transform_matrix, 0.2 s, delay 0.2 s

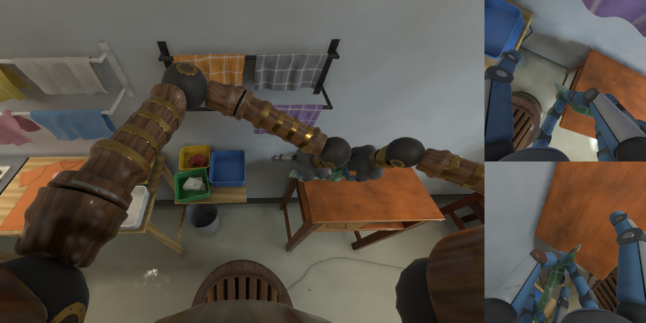R 539 -435 202, 42 1 -91, -86 33 -39, 0, tips 0 -10 178, 116 0 177, 0 9 177, -116 0 177. L 538 -245 206, 42 1 -91, 86 -33 39, 0, tips 0 9 177, 116 0 177, 0 -10 177, -115 0 177. Base. Head 0 55. Camera 108 -5 860, 58 0 -82, 0 -100 0
right matrix: -0.295 -0.858 0.421 0.539 -0.943 0.332 0.014 -0.435 -0.152 -0.393 -0.907 0.202; gripper: 0.000; thumb: 0.000 -0.010 0.178; index: 0.116 0.000 0.177; middle: 0.000 0.009 0.177; ring: -0.116 0.000 0.177
left matrix: 0.293 0.858 0.422 0.538 0.944 -0.329 0.013 -0.245 0.150 0.395 -0.907 0.206; gripper: 0.000; thumb: 0.000 0.009 0.177; index: 0.116 0.000 0.177; middle: 0.000 -0.010 0.177; ring: -0.115 0.000 0.177
base: 0.000 0.000 0.000
head: -0.002 0.951

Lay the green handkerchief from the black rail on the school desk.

right matrix: -0.300 -0.850 0.433 0.541 -0.942 0.336 0.006 -0.482 -0.150 -0.406 -0.901 0.159; thumb: 0.000 -0.004 0.174; index: 0.116 0.000 0.176; middle: 0.000 0.001 0.172
left matrix: 0.298 0.851 0.432 0.540 0.943 -0.332 0.004 -0.291 0.146 0.406 -0.902 0.163; thumb: 0.000 0.004 0.174; index: 0.117 0.000 0.177; middle: 0.000 -0.002 0.172; ring: -0.116 0.000 0.177
